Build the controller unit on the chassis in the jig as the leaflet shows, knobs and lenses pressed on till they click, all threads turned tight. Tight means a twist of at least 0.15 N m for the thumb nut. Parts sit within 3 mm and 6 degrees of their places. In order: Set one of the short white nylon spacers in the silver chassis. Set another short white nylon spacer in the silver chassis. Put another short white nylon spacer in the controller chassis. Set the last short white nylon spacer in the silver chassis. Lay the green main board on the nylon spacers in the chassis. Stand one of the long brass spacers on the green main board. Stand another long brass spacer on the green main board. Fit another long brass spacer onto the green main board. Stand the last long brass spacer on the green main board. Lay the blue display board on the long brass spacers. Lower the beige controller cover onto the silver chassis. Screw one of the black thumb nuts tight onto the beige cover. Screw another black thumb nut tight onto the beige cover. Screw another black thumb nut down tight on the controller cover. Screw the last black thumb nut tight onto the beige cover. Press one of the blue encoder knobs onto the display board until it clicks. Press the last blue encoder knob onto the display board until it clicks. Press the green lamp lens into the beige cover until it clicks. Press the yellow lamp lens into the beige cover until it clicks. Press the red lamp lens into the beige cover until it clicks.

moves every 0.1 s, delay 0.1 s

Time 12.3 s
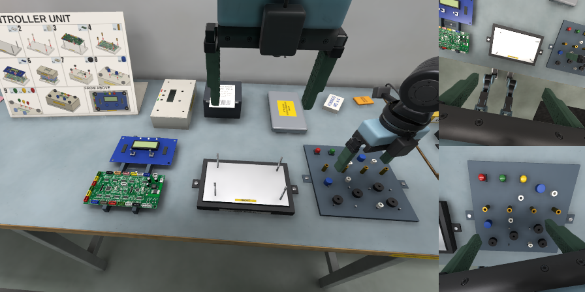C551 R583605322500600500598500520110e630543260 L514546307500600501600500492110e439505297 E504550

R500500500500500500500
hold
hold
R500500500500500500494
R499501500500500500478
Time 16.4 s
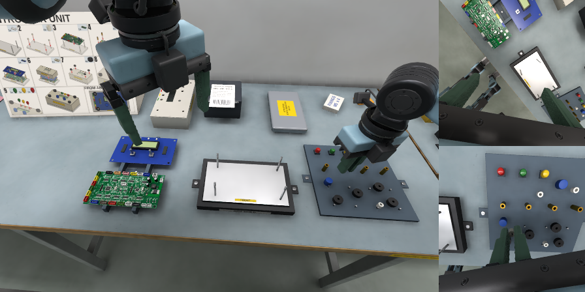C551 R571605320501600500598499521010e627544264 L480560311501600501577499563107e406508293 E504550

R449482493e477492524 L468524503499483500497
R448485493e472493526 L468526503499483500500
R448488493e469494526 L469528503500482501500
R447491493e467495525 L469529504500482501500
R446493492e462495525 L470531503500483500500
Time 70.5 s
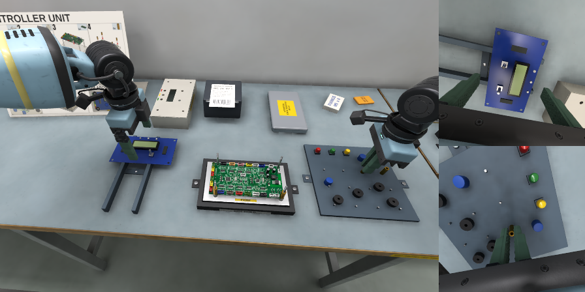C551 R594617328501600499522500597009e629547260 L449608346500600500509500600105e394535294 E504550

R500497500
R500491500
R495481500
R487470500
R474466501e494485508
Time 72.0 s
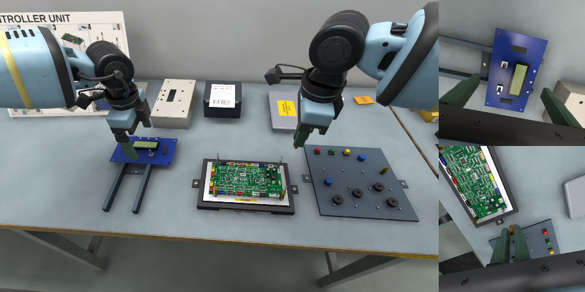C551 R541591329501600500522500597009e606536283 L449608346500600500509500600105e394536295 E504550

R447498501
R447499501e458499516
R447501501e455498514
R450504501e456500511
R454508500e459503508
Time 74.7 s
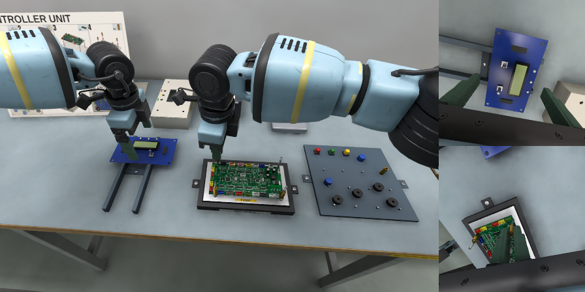C551 R499606330502600500522500597009e567543296 L449608346500600500509500600105e394536295 E504550

R500513500500500500512
R500506500
hold
hold
R500499500
R500494500
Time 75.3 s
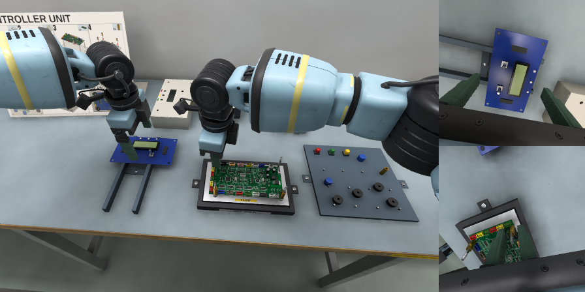C551 R499610330502600500522500597021e567546296 L449608346500600500509500600105e394536295 E504550

R500487500e501490500
R501479500e502485500
R504474500
R518476499500501500500
R533481499500502500500
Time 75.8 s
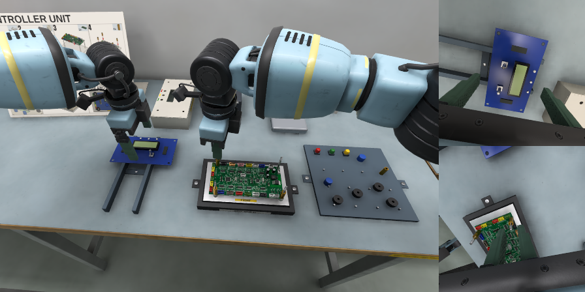C551 R501600330502600500523500597021e568541296 L449608346500600500509500600105e394536295 E504550

R543488500500502500500
R549493499500502500500e545494489
R550496499e544496487
R551498499500501500500e543497484
R551500498499502500500
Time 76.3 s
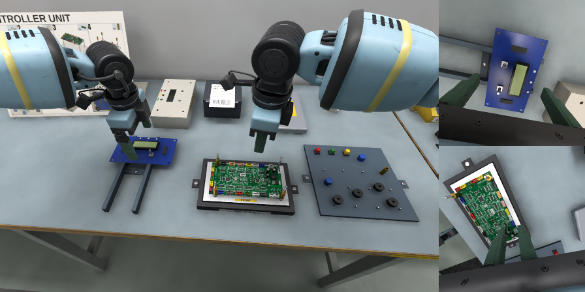C551 R526595329502600500526499597021e590537291 L449608346500600500509500600105e394536294 E504550

R552501499
R551504499500501500500
R550503499500502500500
R550504499e530500478
R551505499500501500500e529499476
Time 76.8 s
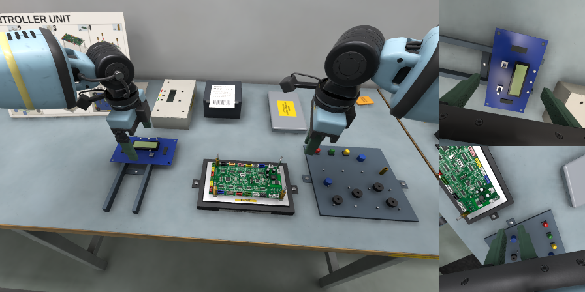C551 R557597328501600500529500596021e614539277 L449608346500600500509500600105e394536295 E504550

R551506499500502500500
R550507499
R550509499500502499500
R550510499
R550512499500502500500e518503477
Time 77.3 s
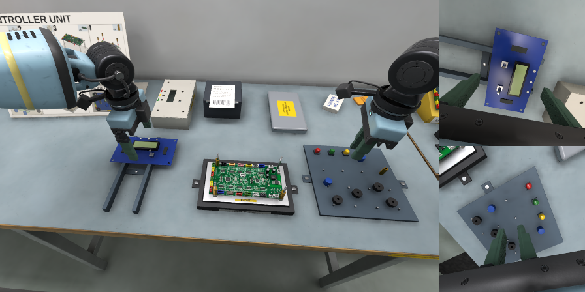C551 R582601327501600500532500595021e626541266 L449609346500600500509500600105e394536295 E504550

R548513499e514502481
R543516499500502500500
R535517499
R522517499500501499500
R510512500
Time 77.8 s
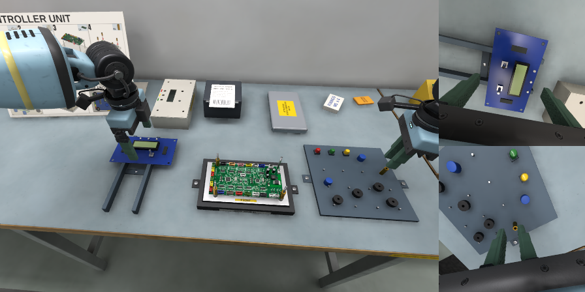C551 R605609326501600499535500594021e633543255 L449608346500600500509500600105e394536295 E504550

R504507500
R501502500
hold
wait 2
R500504501
R500509501
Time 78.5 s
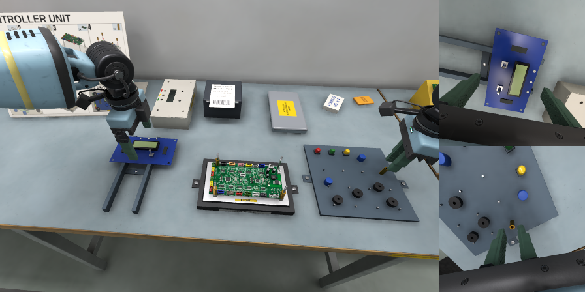C551 R607612327501600500535500594021e633545255 L449608346500600500509500600105e394536295 E504550

R500512500
R500512500
R500508500
R499504500
hold
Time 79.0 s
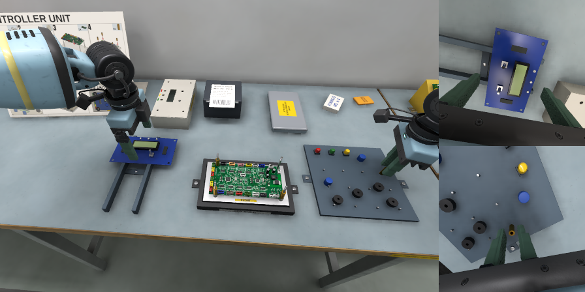C551 R607617327501600500535500594021e633547255 L449608346500600500509500600105e394536295 E504550

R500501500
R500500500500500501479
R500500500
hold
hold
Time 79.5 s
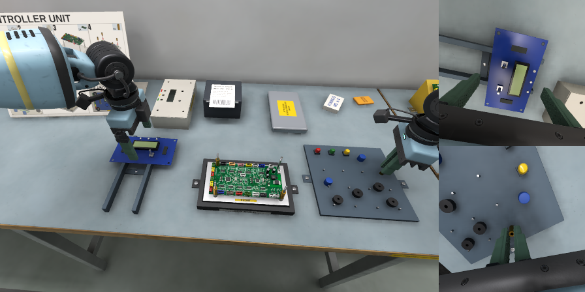C551 R607617327500600500535500594009e633547255 L449608346500600500509500600105e394536295 E504550

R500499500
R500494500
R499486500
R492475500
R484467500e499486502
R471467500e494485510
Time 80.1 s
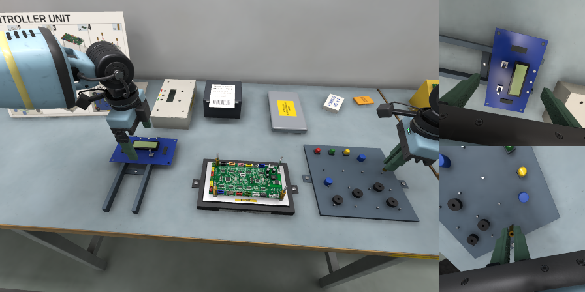C551 R605611327500600500535500594009e633545255 L449608346500600500509500600105e394536295 E504550

R460471500e491489514
R453476500e488490517
R451481500
R449485500500500500500
R449489499
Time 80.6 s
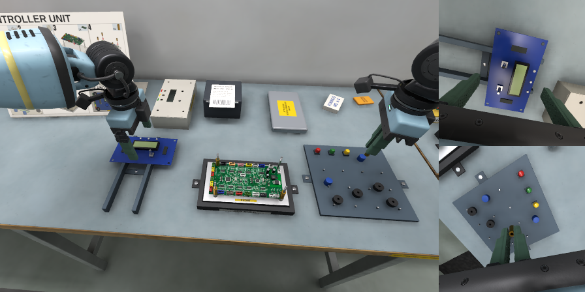C551 R584596327501600500535500594009e628539263 L449608346500600500509500600105e394536295 E504550

R448491500e476493525
R448493500e474494525
R448496500e470495526
R450499500e468497525
R452503500500500500500e469499522
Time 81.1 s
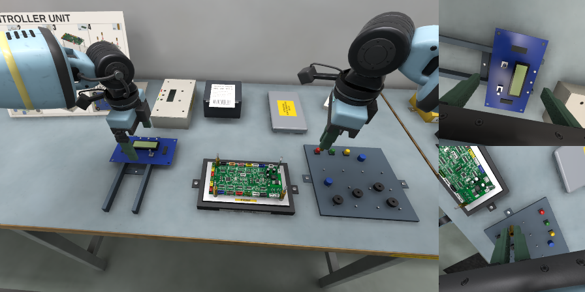C551 R555591327501600500535500594008e614536277 L449608346500600500509500600105e394536295 E504550

R459508499
R475511500
R489511500
R497507500
hold
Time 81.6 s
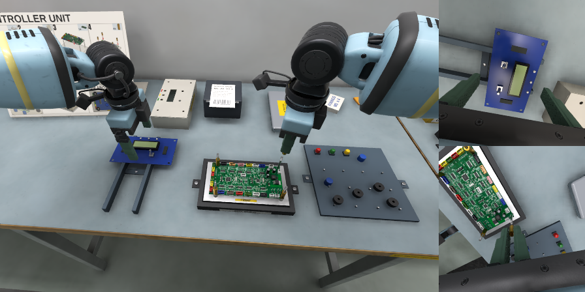C551 R537595327501600500535500594008e602537285 L449608346500600500509500600105e394536294 E504550

hold
R500502500
R500505500
R500506500
R500506501501500500500
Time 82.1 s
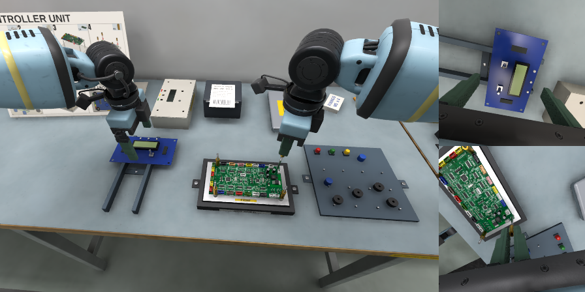C551 R537597327501600500535500594008e602538285 L449608346500600500509500600105e394536294 E504550

R500506501
R500505500
hold
hold
hold
R500505500 L500506500500500499500
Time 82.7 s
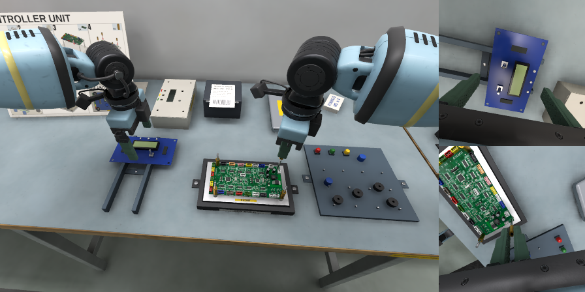C551 R537600327501600501535499594008e602540285 L449608346500600500509500600105e394536294 E504550

R500510500 L500513500501499499500
R500517500 L500519500501499499500
R500521500 L501520500
R500520500 L500516500
R500513500 L500509500
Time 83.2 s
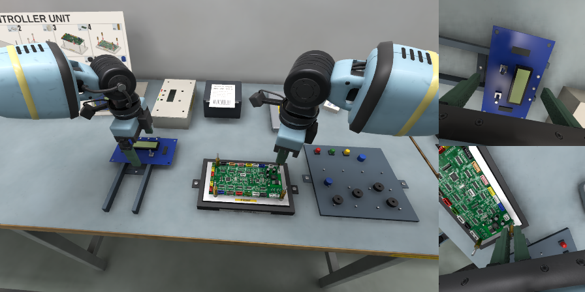C551 R537607327501600501535499594008e602543285 L449615346502600501508499600105e394539295 E504550

R500506500
hold
R500500500
R500500500500500500513 L500500500500500500483
hold
